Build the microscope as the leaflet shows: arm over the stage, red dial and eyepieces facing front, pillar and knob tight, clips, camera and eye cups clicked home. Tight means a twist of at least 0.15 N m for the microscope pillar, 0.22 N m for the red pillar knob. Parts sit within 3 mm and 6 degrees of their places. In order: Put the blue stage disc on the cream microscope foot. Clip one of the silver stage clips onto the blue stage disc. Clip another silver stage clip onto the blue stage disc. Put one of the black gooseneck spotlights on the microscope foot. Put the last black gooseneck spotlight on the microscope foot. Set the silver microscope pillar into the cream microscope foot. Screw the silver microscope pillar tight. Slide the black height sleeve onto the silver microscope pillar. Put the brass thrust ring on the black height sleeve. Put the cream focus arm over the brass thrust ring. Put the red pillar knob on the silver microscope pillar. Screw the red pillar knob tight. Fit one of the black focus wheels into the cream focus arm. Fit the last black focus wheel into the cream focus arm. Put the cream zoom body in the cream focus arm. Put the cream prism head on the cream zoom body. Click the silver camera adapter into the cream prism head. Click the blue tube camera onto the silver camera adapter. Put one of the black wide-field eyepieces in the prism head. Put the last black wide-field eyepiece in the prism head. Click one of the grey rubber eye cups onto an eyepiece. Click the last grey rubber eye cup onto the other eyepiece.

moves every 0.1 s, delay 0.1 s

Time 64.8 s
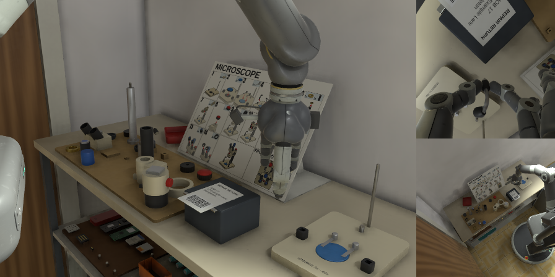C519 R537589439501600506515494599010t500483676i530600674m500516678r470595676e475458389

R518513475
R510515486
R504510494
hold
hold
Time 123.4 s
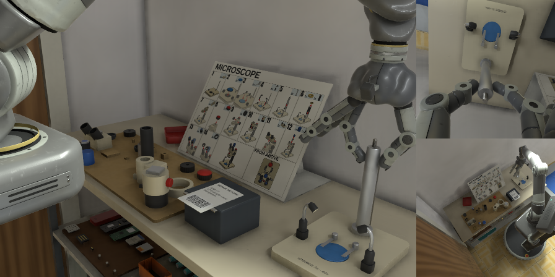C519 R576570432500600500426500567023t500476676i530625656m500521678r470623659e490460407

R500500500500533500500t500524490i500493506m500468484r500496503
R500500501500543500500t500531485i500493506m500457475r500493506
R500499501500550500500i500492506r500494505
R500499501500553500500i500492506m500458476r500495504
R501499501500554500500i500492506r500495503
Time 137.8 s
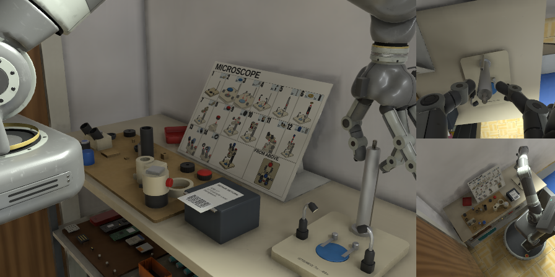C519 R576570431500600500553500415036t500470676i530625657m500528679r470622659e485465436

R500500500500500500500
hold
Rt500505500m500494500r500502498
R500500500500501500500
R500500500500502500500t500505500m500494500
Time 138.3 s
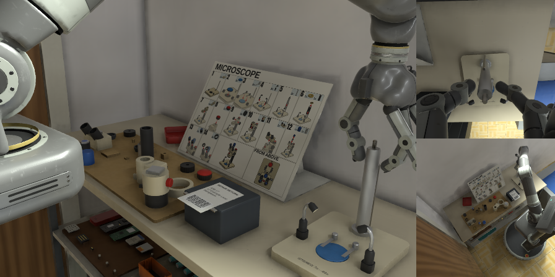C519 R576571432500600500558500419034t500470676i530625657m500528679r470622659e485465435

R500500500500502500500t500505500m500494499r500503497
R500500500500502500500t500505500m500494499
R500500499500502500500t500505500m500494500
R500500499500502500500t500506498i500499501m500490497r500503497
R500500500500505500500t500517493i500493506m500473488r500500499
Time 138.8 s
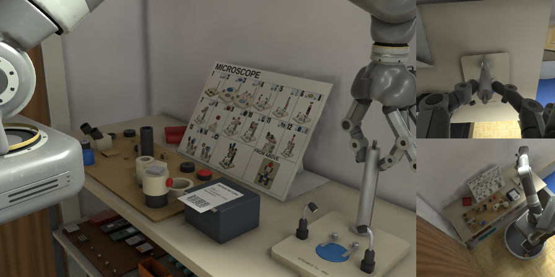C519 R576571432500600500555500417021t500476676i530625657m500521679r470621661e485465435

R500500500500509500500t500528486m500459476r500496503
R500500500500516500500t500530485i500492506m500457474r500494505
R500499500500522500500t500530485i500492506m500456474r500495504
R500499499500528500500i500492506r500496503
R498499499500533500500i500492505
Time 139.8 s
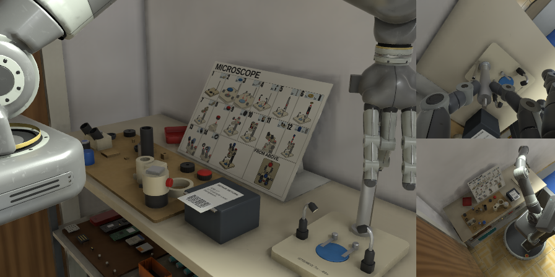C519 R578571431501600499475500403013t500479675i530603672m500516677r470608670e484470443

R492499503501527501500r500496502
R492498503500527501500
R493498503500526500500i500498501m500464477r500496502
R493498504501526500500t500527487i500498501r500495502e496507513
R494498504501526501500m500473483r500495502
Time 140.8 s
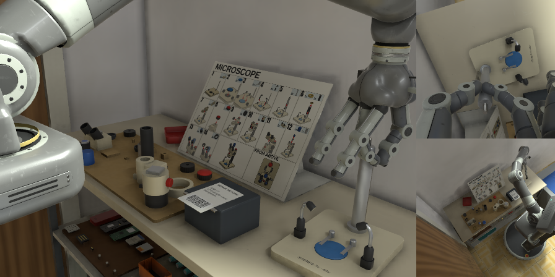C519 R577570430501600499407500463000t500481675i530617664m500502675r470617663e483477453

R500500501500500500500t500521492i500498502m500480488r500495504
Rt500530485i500493506m500466476r500493506
Rt500528485i500490508m500465474r500492506
R499500502t500527486i500491507m500464475r500492506
Ri500492506r500492506
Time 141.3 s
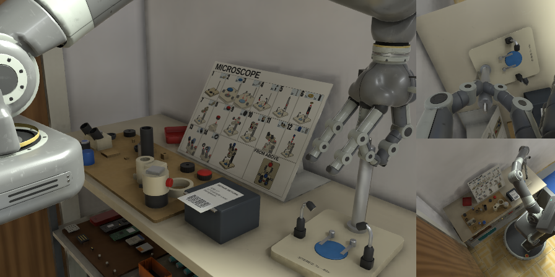C519 R577570430501600499407501463000t500485674i530617663m500502675r470617663e483477453

Ri500494504m500465475r500493505
Rt500519490i500499501m500474483r500498501
Rt500501498i500508494m500500497r500508494
Rt500485501m500524502r500513490
Rt500482502i500507494m500529504r500514489
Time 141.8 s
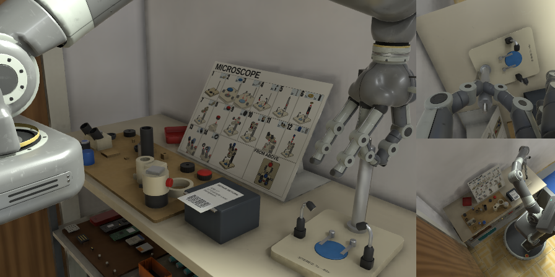C519 R577570430501600499407501463000t500485674i530612668m500502675r470611668e483477453

Ri500506495m500528504
Ri500508493m500514502
Ri500509492m500504500
Ri500505496
Ri500502498
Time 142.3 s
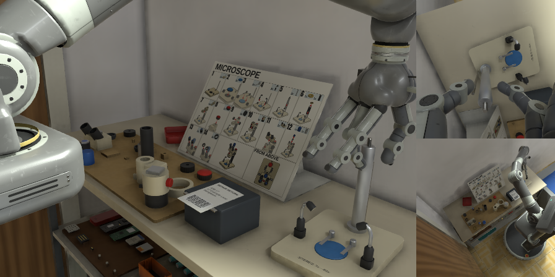C519 R577570430501600500407501463041t500468676i530623659m500532678r470624657e483477453

hold
R499500502
R498500505
R497500507
R497501508
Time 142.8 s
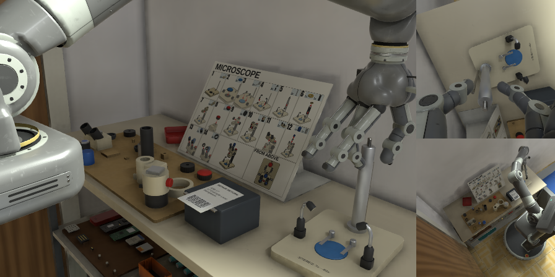C519 R576570431501600500407500463041t500467676i530625657m500532678r470625657e482477454

R497501508501500501500
R498500507
R499500504500494500500
R499500501500486500500
R500500499500482500500
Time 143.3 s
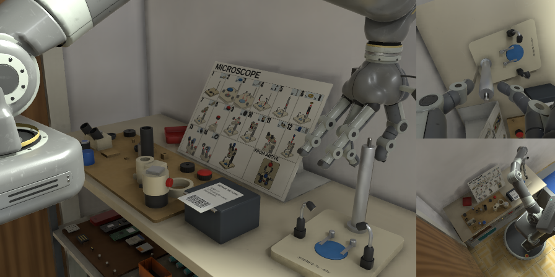C519 R575571435500600500409500460041t500467676i530625657m500532678r470625657e481477455

R501499499500481500500
R500500501500481500500
R500500500500482500500
R500499499500482500500
R500499500500482500500
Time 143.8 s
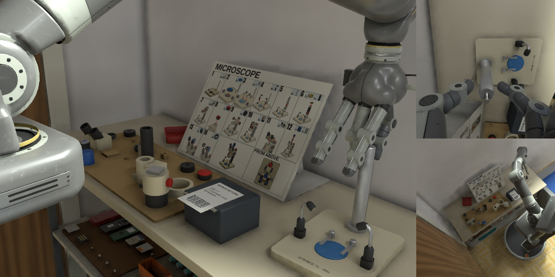C519 R575571435500600500429500430041t500467676i530625657m500532678r470625657e482474451

R500500500500482500500
R500500500500482500500
R500500499500482500500
R500500500500482500500
R500500500500482500500
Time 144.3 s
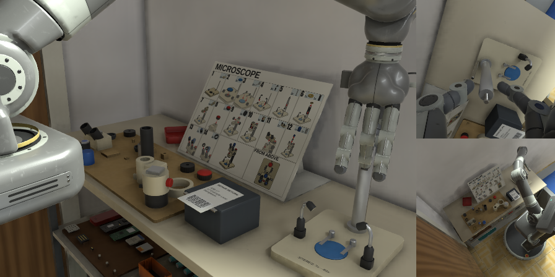C519 R575571435500600500458500409041t500467676i530625657m500532678r470625657e482471447

R500499500500483500500
R500499500500489500500
R500500500500496500500
hold
hold
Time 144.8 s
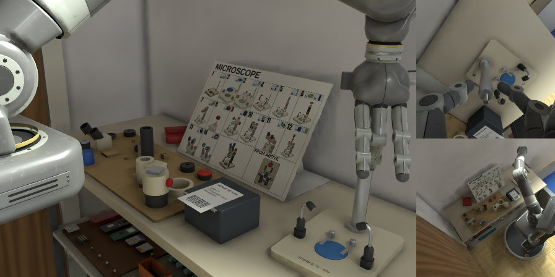C519 R575570435500600500481500402041t500467676i530625657m500532678r470625657e482469445

Rt500503500m500498500
R500500501t500506500m500495500
R500500501500501500500
Rt500506500m500495500
R500500500500502500500t500506500m500495500
R500500500500502500500t500505500m500495500
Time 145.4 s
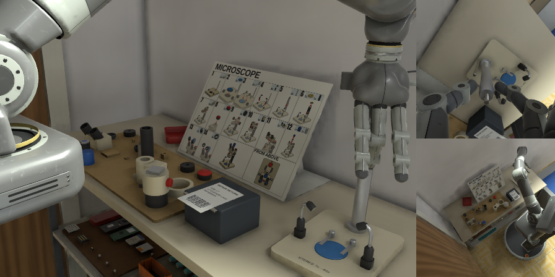C519 R575571435500600500480500402029t500474676i530625657m500526678r470625657e482469445

R500500500500503500500t500505500m500495500
R500500500500504500500t500505500m500495500
R500500500500509500500t500501500m500499500
R499500500500513500500t500511496i500497503m500483494r500497503
R499500500500515500500t500522490i500493506m500466484r500493506
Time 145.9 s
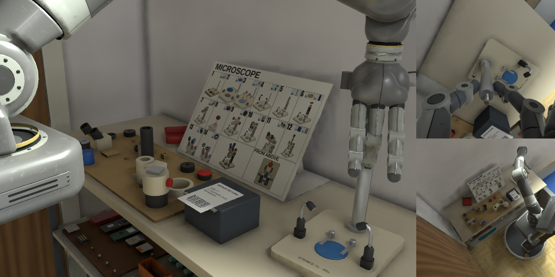C519 R575571435500600500468500405022t500478676i530625657m500523679r470625657e482470446

R500500500500516500500t500530484i500493506m500455474
R500499501500516500500t500529485i500492506r500492506
R499499501500516500500t500530485i500492506m500456475r500492506
R499499501501516500500i500492506r500492506
R499499501501516500500i500492505r500492505
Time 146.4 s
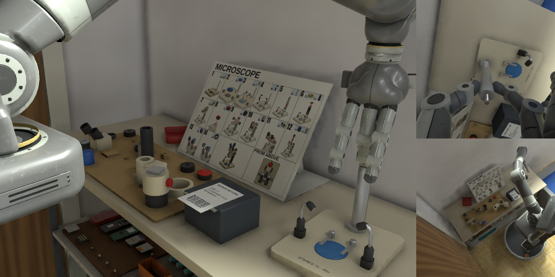C519 R575571435500600500442500418017t500480675i530614666m500521678r470614666e482472449

R499499500500516500500i500492505r500492505
R500499500500517500500i500492505r500492505
R500499500500517500500i500492504r500492505
R501499499500517500500
R501499499500517499500
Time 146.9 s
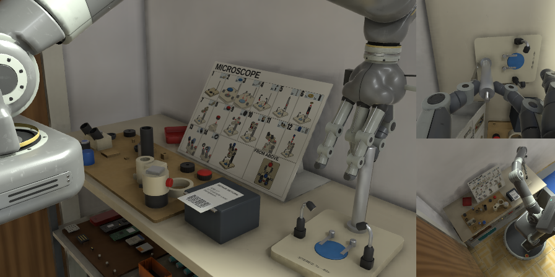C519 R575571436499600500421499439017t500480675i530601674m500521678r470602674e482474452

R501499499500515499500i500495502r500499500
R501499498500510500500
Rt500528486i500496502m500456475r500499500
Rr500497501
hold
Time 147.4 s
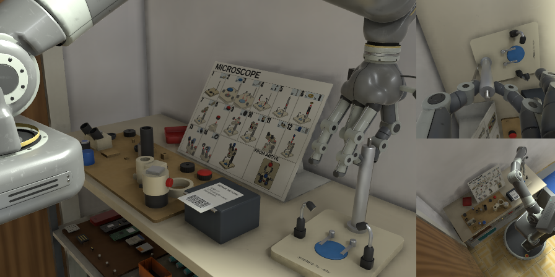C519 R575571436499600500411500454016t500481675i530595676m500520677r470598675e481476454

R500500500500500500500r500496501
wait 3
Rt500524489m500462480
Rt500510496m500483494
Rt500499500m500500501
Rt500498500m500501500
Rt500497500m500503500
Rt500497499m500503499
Rt500488500i500513494m500510500r500512494
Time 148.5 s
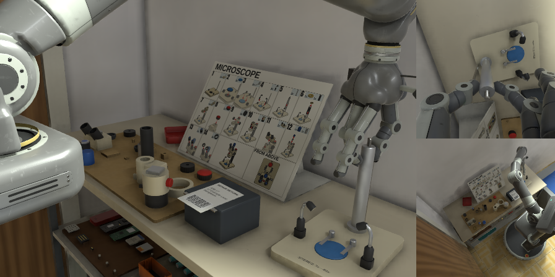C519 R575571436499600500411499454023t500478675i530594676m500523678r470594676e481476454

Rt500487500i500519489m500511500r500517491
Rt500490501i500518489m500507500r500521488
Ri500514490r500515490
Ri500513490r500512491
Rr500509493
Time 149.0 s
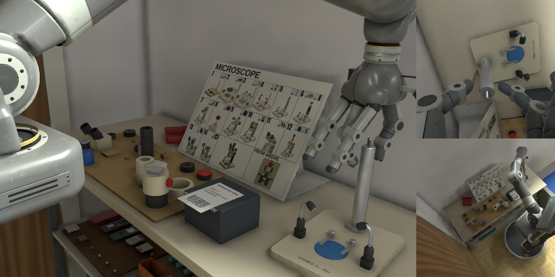C519 R575571436499600500411499454044t500466676i530616664m500533678r470616663e481476454

Ri500506495
hold
Rr500501499
R500499500t500497500i500501499m500502500
R500487498t500495500m500504500
R500473497500500499500
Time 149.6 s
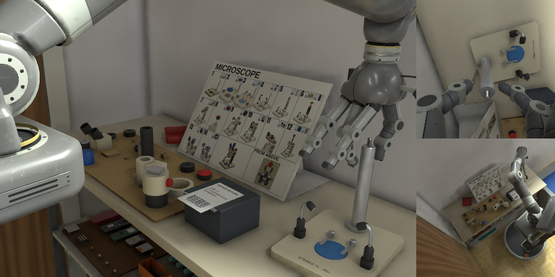C519 R575570436499600500411499454046t500464676i530624657m500534678r470624657e481476454

R494464502500499499500
R486463510500497500500
R473478520499493501500
R460498530499490501500
R454509535499489501500
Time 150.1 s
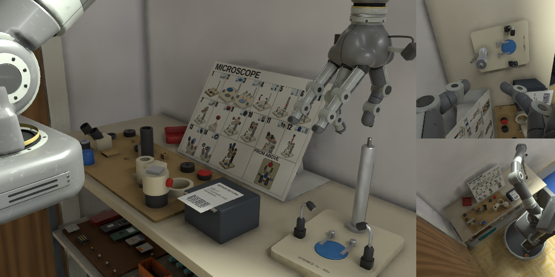C519 R566555442500600500415500447053t500461676i530625657m500537678r470624657e472466453

R454510535499489501500
R454509534499489501500
R454509534499489501500
R454510535499488501500
R454510535499488501500
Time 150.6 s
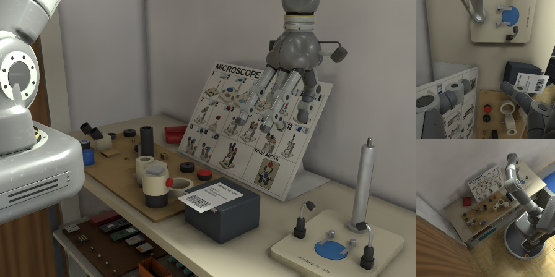C519 R540561461500600499428499430053t500461676i530625657m500537678r470624657e450457460

R455509534500489501500
R454509534500489501500
R454510534499489501500
R454510535499489501500
R455509535500489501500
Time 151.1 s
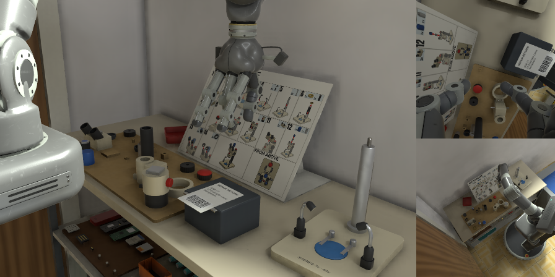C519 R515566480500600498445498416053t500461676i530625657m500537678r470624657e431453461

R455509534500489501500
R455509534499489501500
R454510534499489500500
R454510534500489500500
R454509533500489501500
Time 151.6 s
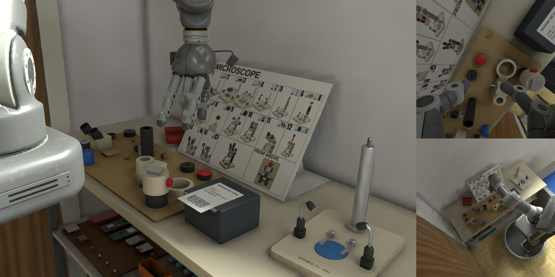C519 R490572500500600496465497407053t500461676i530625657m500537678r470624657e415452462

R455509534500488501500
R455510534500488501500
R458509531500490501500
R464507527500492501500
R472506522500493501500
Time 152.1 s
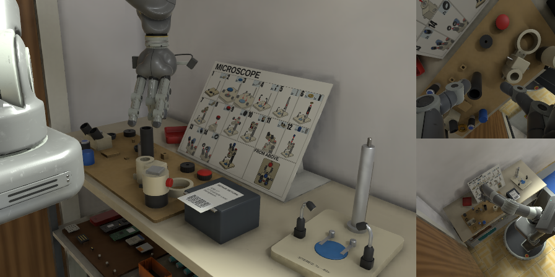C519 R465577518500600496485496401053t500461676i530625657m500537678r470624657e404456464

R479504516500495501500
R488502509500497501500
hold
R500500500
hold
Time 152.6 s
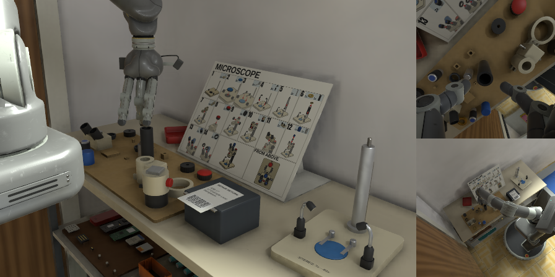C519 R458578524499600495491495401053t500461676i530625657m500537678r470624657e400458465

R500501500
R501511500
R502523501
R502526502
R501522501
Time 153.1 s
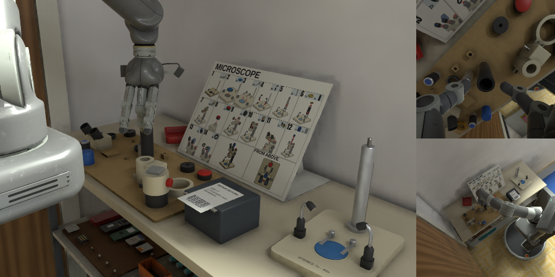C519 R458585524499600495491495401053t500461676i530625657m500537678r470624657e401461468

R500513499
hold
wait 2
Rt500502500m500498500
Rt500505500m500495500
hold
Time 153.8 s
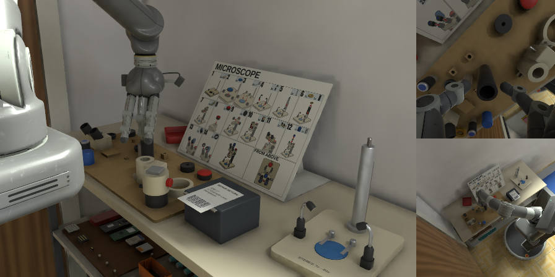C519 R458589524499600495491495401052t500461676i530625657m500537678r470624657e401463471

Rt500505500m500495500
Rt500505500m500496500
Rt500505500m500496500
Rt500505500m500496500
Rt500505500m500496500
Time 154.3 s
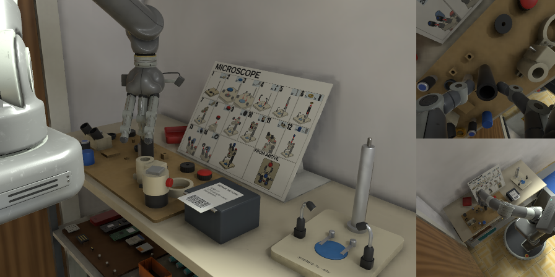C519 R458589524499600495491495401037t500469676i530625657m500529678r470624657e401463471

Rt500505500m500496500
Rt500501500m500501500
Rt500508497i500498502m500486495r500498502
Rt500519492i500493506m500468487r500493506
Rt500530487i500493506m500455477r500493506
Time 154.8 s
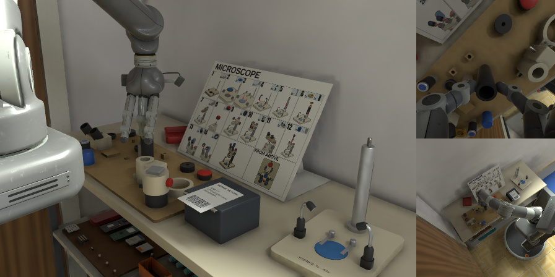C519 R458589524499600495491495401030t500473676i530624658m500526677r470624658e401463471

Ri500492506r500492506
Rt500529487i500492506m500456478r500492506
Ri500492506r500492506
Ri500492505r500492505
R500499500i500492505r500492505
